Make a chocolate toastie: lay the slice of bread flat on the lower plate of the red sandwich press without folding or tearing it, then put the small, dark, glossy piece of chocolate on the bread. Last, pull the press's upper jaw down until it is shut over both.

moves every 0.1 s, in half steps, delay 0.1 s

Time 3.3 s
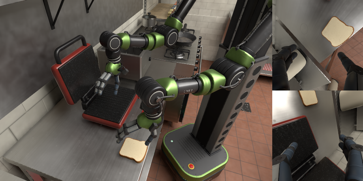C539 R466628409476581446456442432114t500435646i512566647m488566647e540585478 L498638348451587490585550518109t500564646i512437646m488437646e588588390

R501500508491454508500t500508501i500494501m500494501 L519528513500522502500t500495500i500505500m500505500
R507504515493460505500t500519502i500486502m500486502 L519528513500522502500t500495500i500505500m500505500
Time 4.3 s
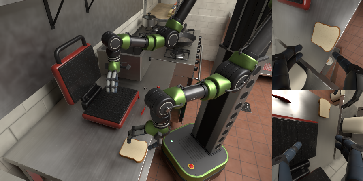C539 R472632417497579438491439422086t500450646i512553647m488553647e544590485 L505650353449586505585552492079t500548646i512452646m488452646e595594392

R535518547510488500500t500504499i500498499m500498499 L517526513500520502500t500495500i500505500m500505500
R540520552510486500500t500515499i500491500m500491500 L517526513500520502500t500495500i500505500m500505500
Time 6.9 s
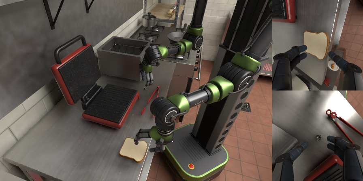C539 R515659476500600500542500409049t500466646i512533646m488533646e589607515 L510659357450585517581553473057t500538645i512464646m488464646e599596394

L503496504
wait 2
L502498502
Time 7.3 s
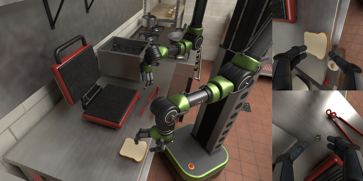C539 R515659476500600500542500409049t500466646i512533646m488533646e589607515 L510658357450585517581553473057t500538645i512464646m488464646e599596394

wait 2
Rt500498499 L502510502
L500524500i500499500m500499500
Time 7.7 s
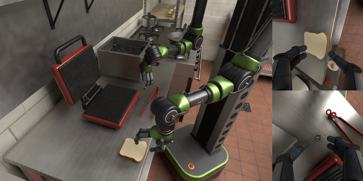C539 R515659476500600500542500409049t500466646i512533646m488533646e589607515 L510658357450585517581553473057t500538645i512464646m488464646e599596394

Rt500498500 L498542500498500500500
L496554501
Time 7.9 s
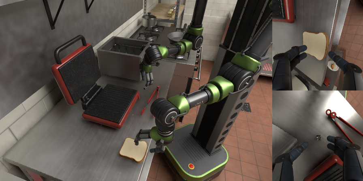C539 R515660476500600500542500409049t500467645i512533646m488533646e589607515 L510661357450585517581553473057t500538645i512463646m488463646e599596394

L498558500
Rt500498500 L498552500
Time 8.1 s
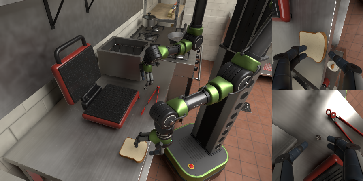C539 R515659476500600500542500409050t500466645i512533646m488533646e589607515 L509665357450585517581553473058t500538645i512463646m488463646e598595394

L500544500
L502534502
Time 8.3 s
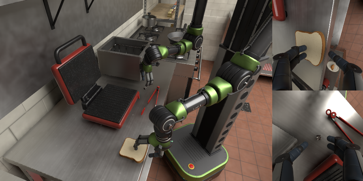C539 R515659476500600500542500409050t500466645i512533646m488533646e589607515 L509670356450585517580553473058t500538645i512463646m488463646e597595393

L502520502
L502510502500500502500
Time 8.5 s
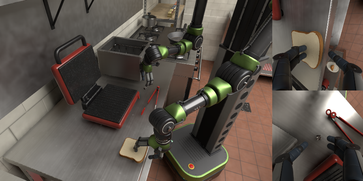C539 R515659476500600500542500409050t500466645i512533646m488533646e589607515 L509673356450585517580553473058t500538645i512463646m488463646e596594393

L508504499501500506500
Rt500499500 L518506497504500511500
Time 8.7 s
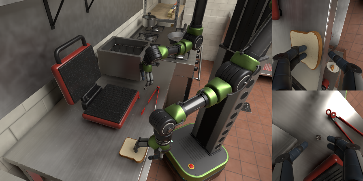C539 R515659476500600500542500409050t500466645i512533646m488533646e589607515 L509673356450585517580553473058t500538645i512463646m488463646e596594392

L529508493506500521500
L541510489509500529500
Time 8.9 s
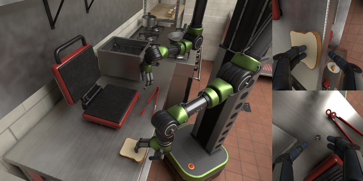C539 R515659476500600500542500409050t500466645i512533646m488533646e589607515 L510674356447583518578556473058t500538645i512462646m488462646e598595393

L545510488510500535500
L546510486510498537500i500501500m500501500
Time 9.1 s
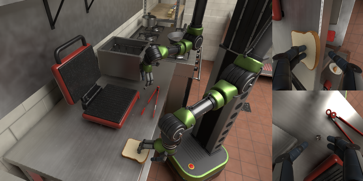C539 R515659476500600500542500409050t500466645i512533646m488533646e589607515 L513675355440578520574563475058t500538645i512462646m488462646e602597393

L541508489509498531500
L531504491508498525500t500498500i500504500m500504500
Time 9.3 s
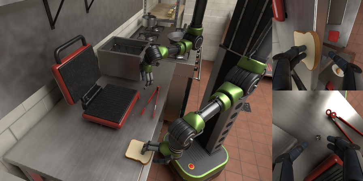C539 R515659476500600500542500409050t500466645i512533646m488533646e589607515 L517675354433571522567571477058t500538645i512462646m488462646e608600395

L517500495505500517500i500502500m500502500
L506500501504500511500t500497500i500503500m500503500
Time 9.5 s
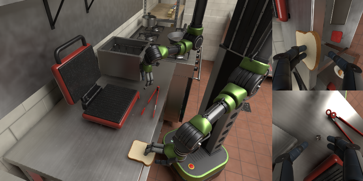C539 R515659476500600500542500409050t500466645i512533646m488533646e589607515 L519676353428566524562575479056t500537645i512464646m488464646e612601395

L498496502501500508500
L497494505501500506500t500498500
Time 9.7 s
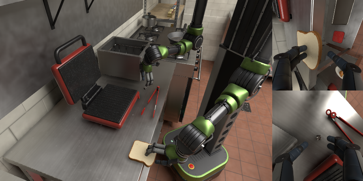C539 R515659476500600500542500409050t500466645i512533646m488533646e589607515 L519676353426563524560578480054t500536645i512464646m488464646e614602396

L495494505501500506500t500495500i500505500m500505500
L497494505503500508500
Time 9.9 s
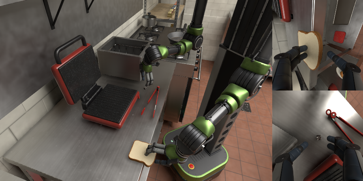C539 R515659476500600500542500409050t500466645i512533646m488533646e589607515 L519675353425562524559579480052t500534645i512465646m488465646e614602396

L496494503503500508500t500495500i500505500m500505500
L496492503503500508500t500495500i500505500m500505500
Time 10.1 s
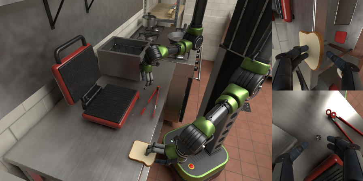C539 R515659476500600500542500409050t500466645i512533646m488533646e589607515 L518675353424560525557580481046t500531645i512468647m488468647e614602396

L496492503501500506500t500495500i500505500m500505500
L496492503501500506500t500495500i500505500m500505500
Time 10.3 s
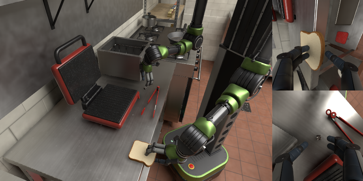C539 R515659476500600500542500409050t500466645i512533646m488533646e589607515 L518675353423558526555581481040t500528645i512471647m488471647e614602396

L497492505501500506500t500496500i500505500m500505500
L497492505501500508500t500496500i500505500m500505500
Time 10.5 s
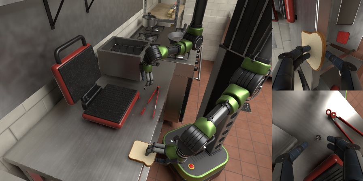C539 R515659476500600500542500409050t500466645i512533646m488533646e589607515 L517674353422557526554582482034t500525645i512474647m488474646e614602396

L497492505503500508500t500496500i500505500m500505500
L496492503503500508500t500496500i500505500m500505500
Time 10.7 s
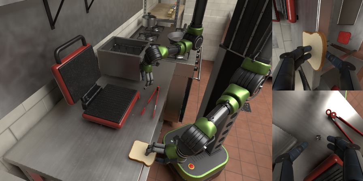C539 R515659476500600500542500409050t500466645i512533646m488533646e589607515 L517673354421556526553583482029t500523645i512477647m488477646e615602396

L496490503t500496500i500505500m500505500
L496490503501500506500t500496500i500505500m500505500
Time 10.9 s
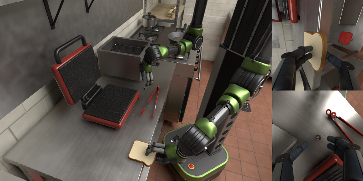C539 R515659476500600500542500409050t500466645i512533646m488533646e589607515 L517673354420554527551584483024t500521645i512480647m488480647e615602396

L497490505501500508500t500496500i500505500m500505500
L497490505t500499500i500501500m500501500
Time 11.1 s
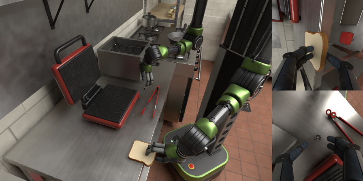C539 R515659476500600500542500409050t500466645i512533646m488533646e589607515 L516672354419553527550585483019t500518645i512483647m488483647e615602396

L498492502501500506500t500498500i500501500m500501500
L498494502i500501500m500501500
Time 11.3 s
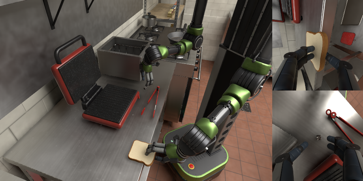C539 R515659476500600500542500409050t500466645i512533646m488533646e589607515 L516672354418551527548586484016t500517645i512484647m488484647e615602396

hold
Lt500498500i500502500m500502500
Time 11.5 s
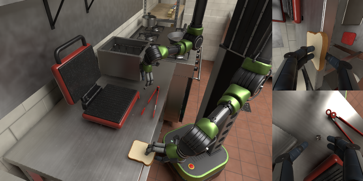C539 R515659476500600500542500409050t500466645i512533646m488533646e589607515 L516671354418550527547587484015t500516645i512484647m488484647e616602396

Lt500499500i500501500m500501500
L500496502t500498499i500502499m500502499
L500484502500500498500
L498468502499500496500
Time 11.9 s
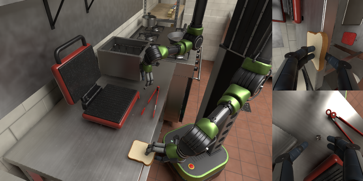C539 R515659476500600500542500409050t500466645i512533646m488533646e589607515 L516671354418550527547587484012t500515645i512485646m488486646e616602396

L497452505499500494500t500499500i500501500m500501500
Rt500499501 L493440505497500494500
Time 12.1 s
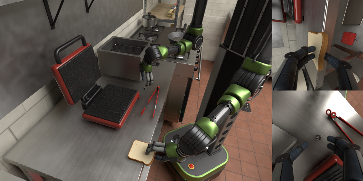C539 R515659476500600500542500409050t500466645i512533646m488533646e589607515 L516669354418550527548586484011t500514645i512486646m488486646e616602397

L487430506497500492500
L481424509
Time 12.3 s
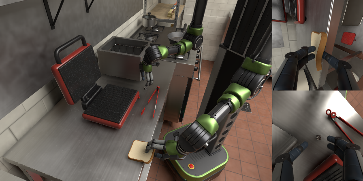C539 R515659476500600500542500409050t500466646i512533646m488533646e589607515 L515665354419552527549585483010t500514645i512487646m488487646e616603397

L471420511499502494500
L464418514499502494500
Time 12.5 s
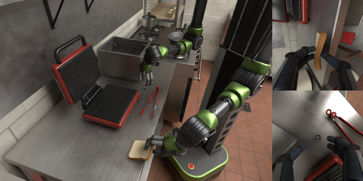C539 R515659476500600500542500409051t500465646i512533646m488533646e589607515 L514659355420554526551584483010t500514645i512487646m488487646e616603398

Rt500500499 L458416515
L458418517497500496500
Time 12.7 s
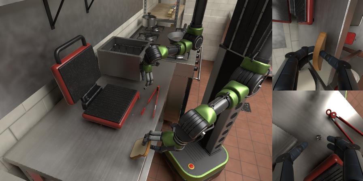C539 R515659476500600500542500409051t500465646i512533646m488533646e589607515 L511653356421555526552583482010t500514645i512487646m488487646e614602397

Rt500500499 L464430516
L472446513500500498500
